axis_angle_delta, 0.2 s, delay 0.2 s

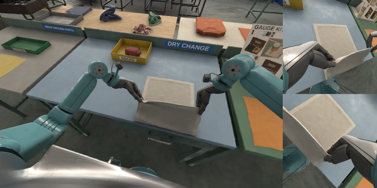R 433 -161 946, -63 0 -77, 76 17 -62, 0, tips 16 35 126, 22 48 125, 5 47 126. L 425 108 946, -44 -76 -47, -81 11 58, 0, tips 14 -37 126, 22 -50 126, 4 -51 126. Base. Head 15 53. Camera 126 19 1395, 58 16 -80, 26 -97 0

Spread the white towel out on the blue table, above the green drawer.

right position: 4.9 0.0 -4.1; rotation: -0.04 1.00 0.00 4.3; gripper: 0.0; thumb: 0.1 1.6 -0.5; index: -0.1 -0.7 -0.3; middle: 0.0 -0.3 -0.2
left position: 4.9 0.1 -4.1; rotation: 0.05 0.98 0.20 3.3; thumb: 0.2 -1.6 -0.4; index: -0.2 0.9 -0.3; middle: 0.0 0.4 -0.2
base: 0.0 0.0 0.0
head: -0.1 0.0
